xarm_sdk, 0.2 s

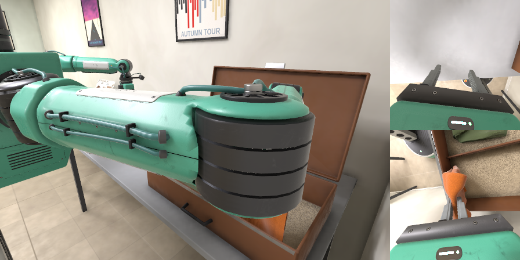R 473 -532 1033, -21 0 -98, 98 -1 -21, 12. L 573 339 1072, 0 0 -100, -26 -96 0, 70. Base. Camera -2 -731 1345, 67 65 -35, 69 -72 -1
right.set_servo_cartesian([472.8, -531.7, 1033.5, -167.7, 0.3, 89.5])
right.set_gripper_position(92)
left.set_servo_cartesian([573.3, 338.7, 1071.9, -179.9, -0.2, -15.3])
left.set_gripper_position(538)
base.move(0.0, 0.0, 0.0)

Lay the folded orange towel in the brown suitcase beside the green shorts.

right.set_servo_cartesian([472.4, -531.2, 1022.3, -167.3, 0.3, 89.4])
right.set_gripper_position(52)
left.set_servo_cartesian([573.5, 339.0, 1071.7, -179.9, -0.2, -15.2])
base.move(-0.1, 0.2, 0.0)
